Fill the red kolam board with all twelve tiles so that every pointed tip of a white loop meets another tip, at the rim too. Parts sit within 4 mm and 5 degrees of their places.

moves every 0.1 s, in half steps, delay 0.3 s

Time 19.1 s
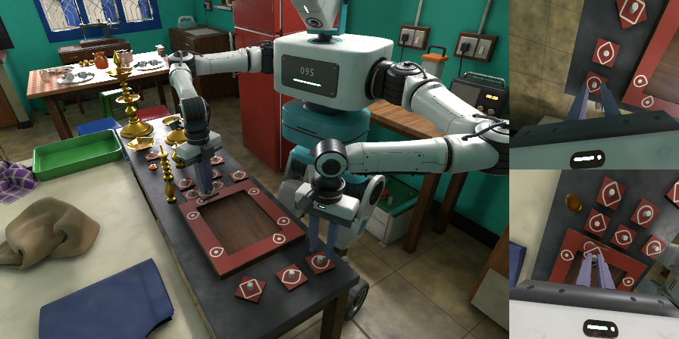C533 R457643441500600501568499573012e436566515 L535647382500600500416500555030e609573376

R499514493
hold
hold
hold
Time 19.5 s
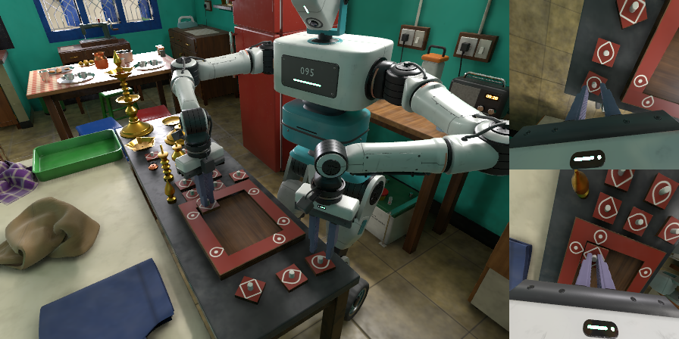C533 R458646432500600500574500568012e440568504 L535647382500600500416500555030e609574376

R500504500
R500508500
R501514499
R500514500
R499514501
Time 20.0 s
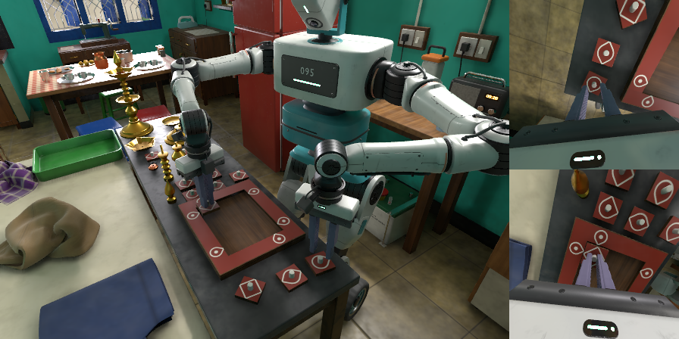C533 R458648432500600500574500568012e440569505 L535647382500600500416500555030e609574376

R496512501
R496508501
R499504501500500500518
hold
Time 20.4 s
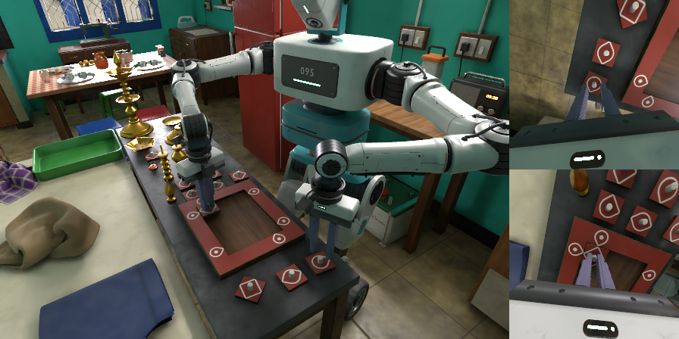C533 R458650432500600500573500568012e441570504 L535647382500600500416500555030e609574376

R499500501
hold
hold
hold
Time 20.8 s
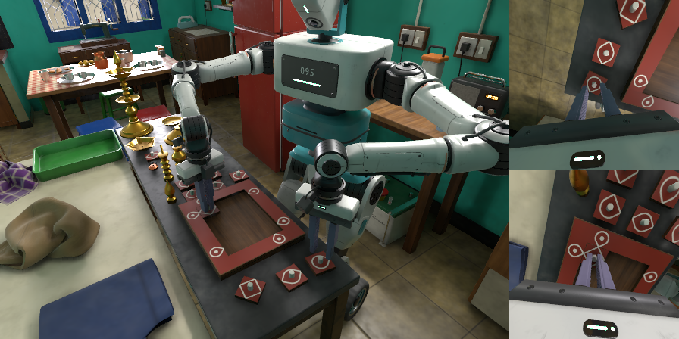C533 R458651432500600500574500568015e441571505 L535647382500600500416500555030e609574376

R500498500
R500486500
R497472503
R488468517
R476470536
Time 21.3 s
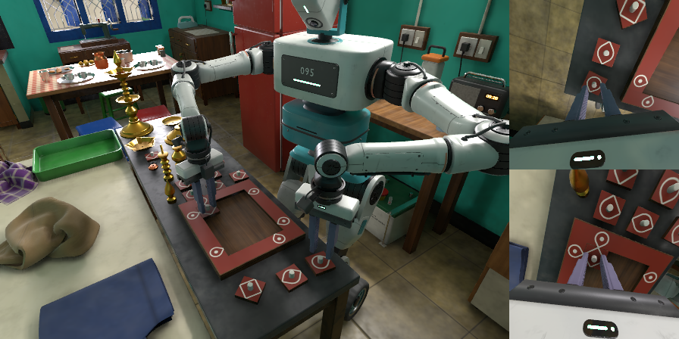C533 R457651433500600500573500568030e440570505 L535647382500600500416500555030e609574376

R461478558
R452488572
R451498573
R454504568
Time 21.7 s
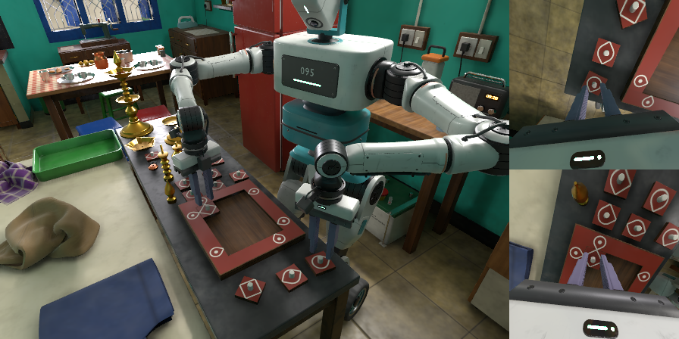C533 R455645436500600500573500568030e438568509 L535647382500600500416500555030e609574376

R464512553
R478518535
R488518517
R496514504
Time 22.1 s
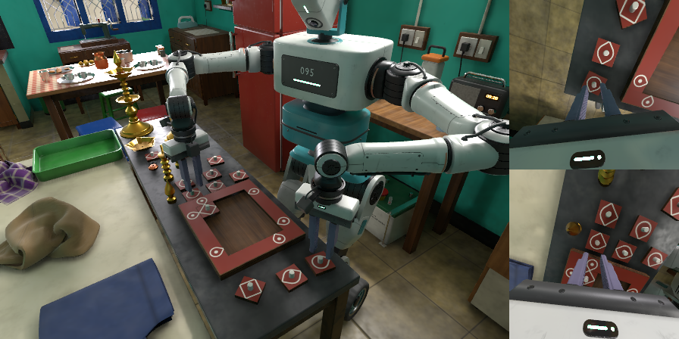C533 R443644453500600499573501568030e433567528 L535647382500600500416500555030e609574376

hold
hold
R500500500
hold
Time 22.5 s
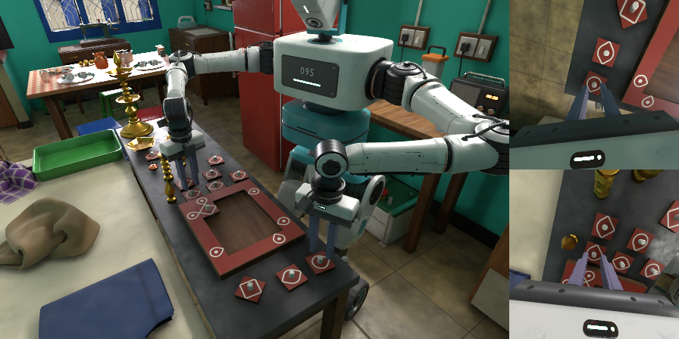C533 R441647456500600500573500568030e433569530 L535647382500600500416500555030e609574376

R500502500
R500510500
R500518500
R500526500
R500528500
R500522500
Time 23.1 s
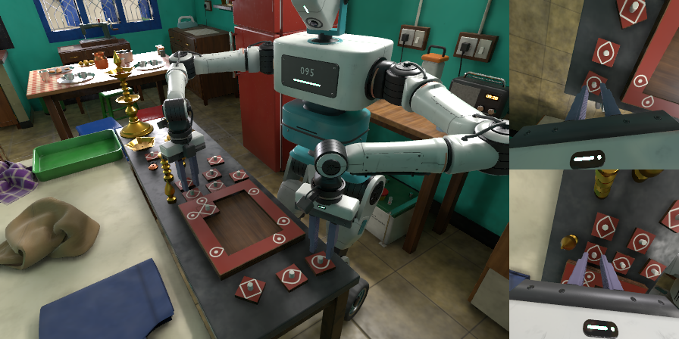C533 R441649456500600500573500568030e433570530 L535647382500600500416500555030e609574376

R500512500
hold
hold
R500500500500500500479
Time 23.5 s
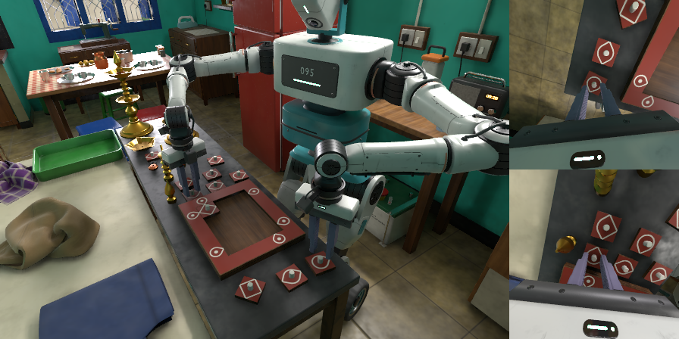C533 R441654456500600500573500568030e433572529 L535647382500600500416500555030e609574376

hold
hold
hold
hold
hold
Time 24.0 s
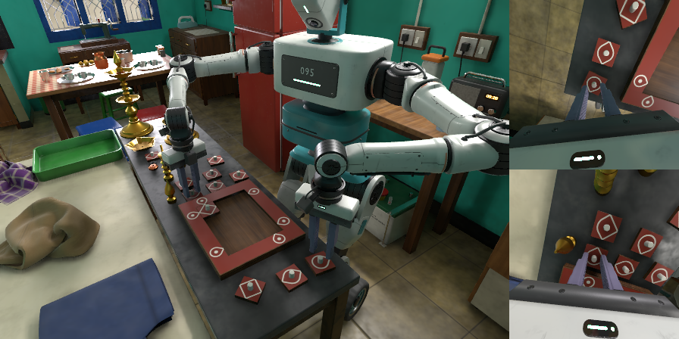C533 R441654456500600500573500568016e433572529 L535647382500600500416500555030e609574376

R500498500
R500484500500500500497
R503466497500500500497
R513450479500502500497
R528446457500502500505
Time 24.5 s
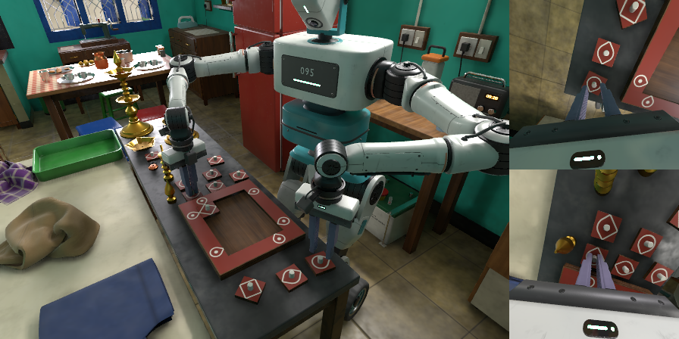C533 R441653456500600500573500568012e433571530 L535647382500600500416500555030e609574376

R543458435
R552476421
R557490414
R557498414e534494411
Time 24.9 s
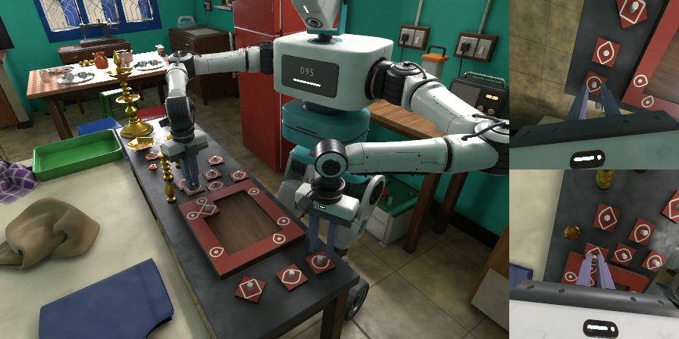C533 R447643448500600500574500567012e435567522 L535647382500600500416500555030e609574376

R555506418
R549510424499502501500
R539518442
R527524461
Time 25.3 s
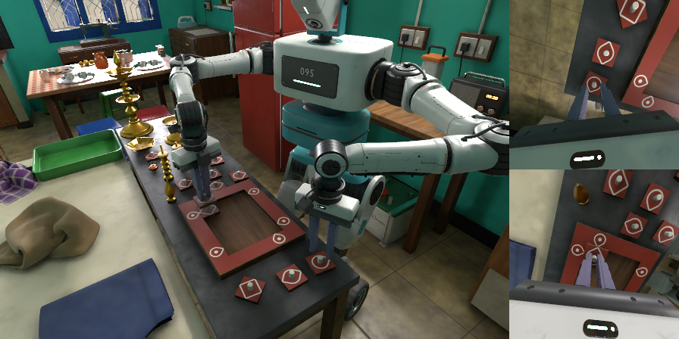C533 R459642430500600501574500567012e442567502 L535647382500600500416500555030e609574376

R512520481
R503514494499500499500
R500508500
hold
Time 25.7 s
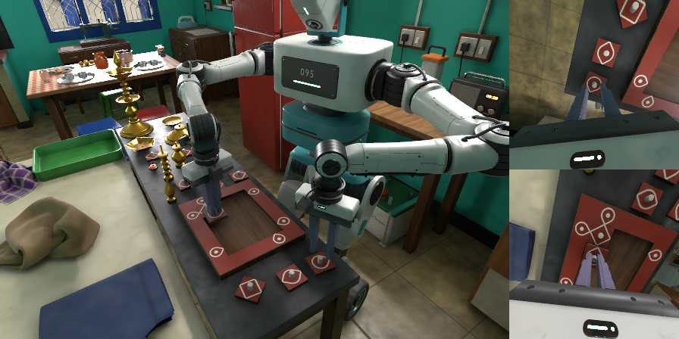C533 R465646421499600501575500566012e447569493 L535647382500600500416500555030e609574376

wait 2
R500502500
R500508500 L500502500
R500512500 L499510499
R497514500 L500520497
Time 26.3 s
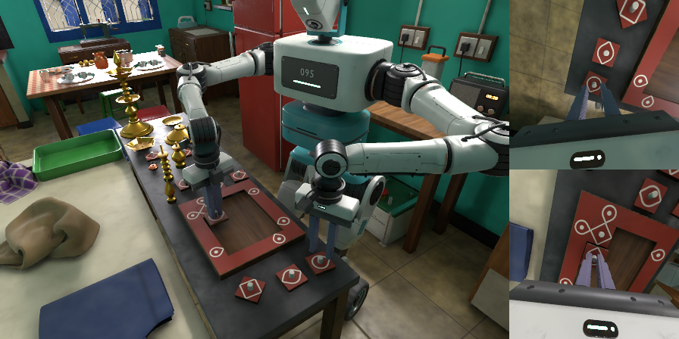C533 R465647420500600500575500567012e448570493 L535647382500600500416500555030e609574376

R496514501 L500528497
R496512501 L499530499
R496508501 L500522500
L500510500
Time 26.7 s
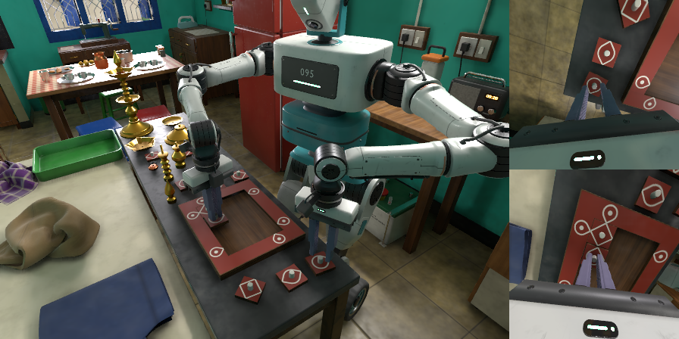C533 R465650420500600500575500567012e448571493 L535650382501600500416500555030e609575376

hold
hold
R499500501500498500518 L500500500500500500479
Le500494500
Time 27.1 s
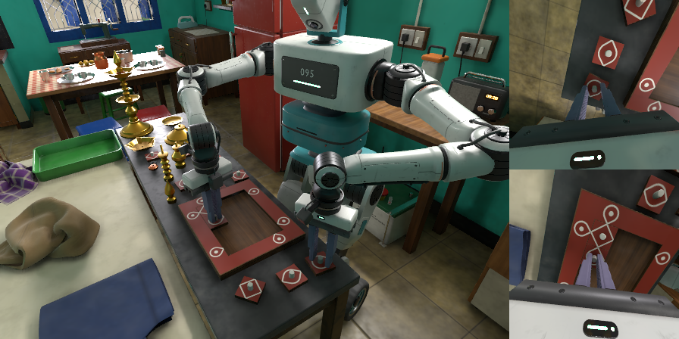C533 R465651420500600500575500567012e448572493 L534654382500600500416500555030e608577377

hold
hold
hold
R501500499
R501496499 L500498500500500500497
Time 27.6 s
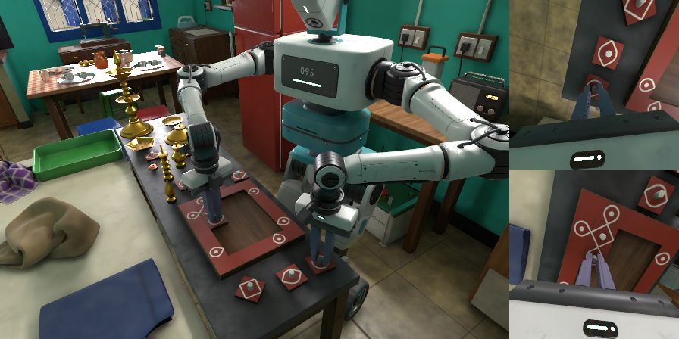C533 R464651421500600500574500567028e447572493 L534654382500600500416500555012e608576377

R500482500 L499486501500500500497
R498466507 L493470504500500500497
R486460532 L470466512500498500497
R474464560 L443470523500496500497
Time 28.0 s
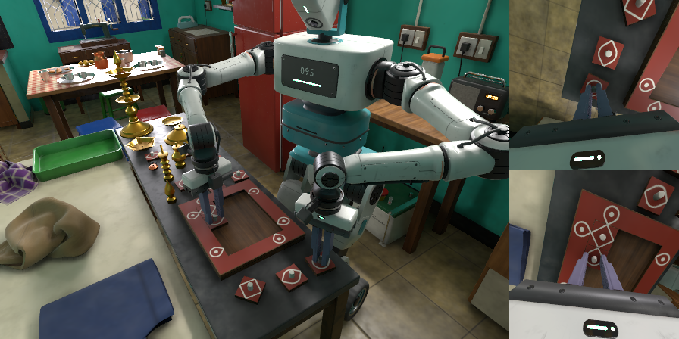C533 R464651421500600500574500567030e447571493 L534654382500600500416500555012e608576377

R465468582 L422478534500494500497
R461472593 L410482538500494500497
R461474596 L407486541499494501497e405494504
R460478598 L407490541499494501497
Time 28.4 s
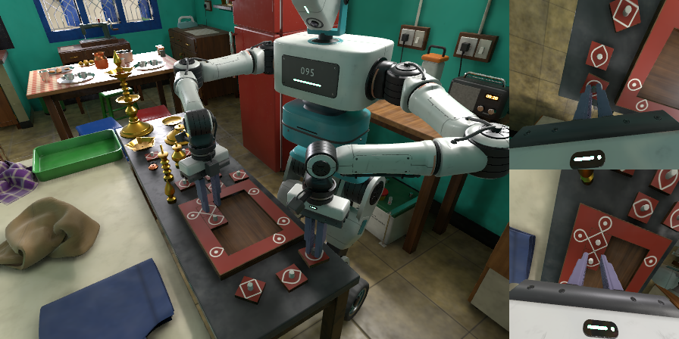C533 R461643429500600500574500567030e440566505 L526647385500600500415500553012e598575375

R460478598 L407490541500494500497
R460478598 L405492539501494501497
R461478599 L405494539500494503497
R461478599 L407494541499494501497
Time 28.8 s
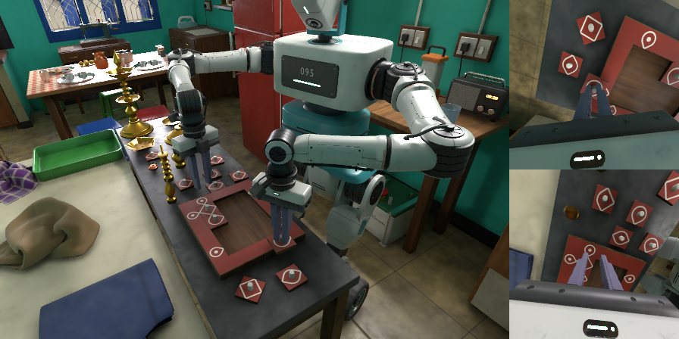C533 R453638448500600499574501567030e435564521 L508645393500600500413500550012e581574377

R460480598 L409498541499494501497
R460480598 L417504537500494503497
R461478596 L434512526500494503497
R461478596 L456518517499496501505
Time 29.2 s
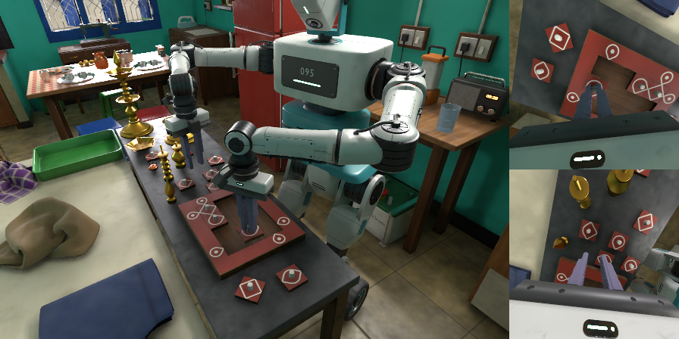C533 R443632472500600499574500567030e434564550 L485643403501600500411501545012e555574386

R458480596 L478518509
R460480598 L494514503
R460486598
R460498598
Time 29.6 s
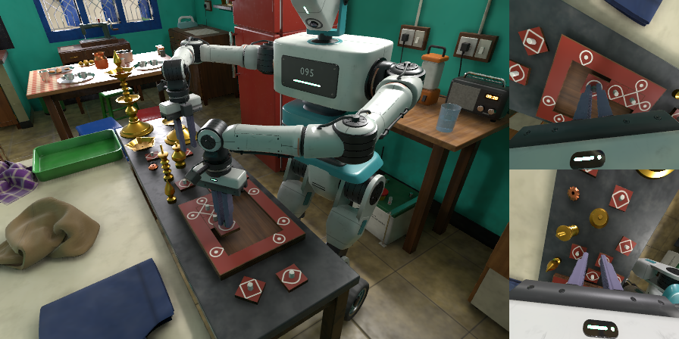C533 R434628493500600499574500567030e440565571 L473646408500600500409501542012e546575393

R461520593
R464544585
R472566564
R482578542
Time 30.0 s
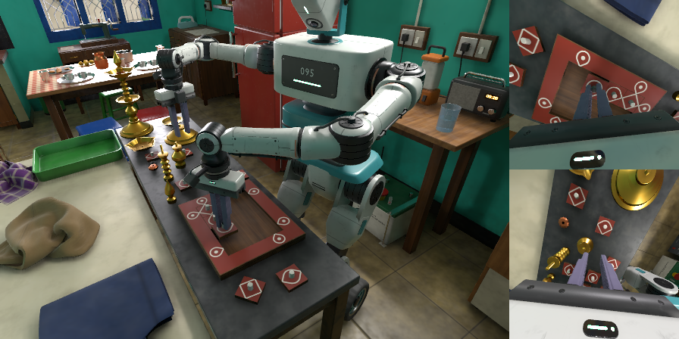C533 R426626514500600499574500567030e450567587 L473647408500600500409500542012e546576393

R491574522
R497558508
R499536501
R500518500
